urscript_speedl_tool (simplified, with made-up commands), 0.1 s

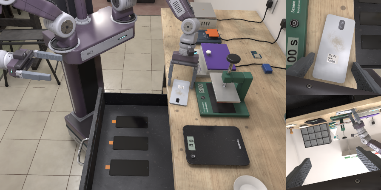R -315 594 737, 99 7 -11, 11 3 99, 110. L 190 777 857, -8 93 -35, -98 0 22, 91. Camera 946, 2 70 71, 100 -2 0

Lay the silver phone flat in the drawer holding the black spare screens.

right: speedl(in_tool([0.000, 0.000, 0.000, 0.00, 0.00, 0.00]), a=5)
right: rq_move(0)
left: speedl(in_tool([0.001, 0.002, 0.005, 0.00, 0.00, 0.00]), a=5)
left: rq_move(104)
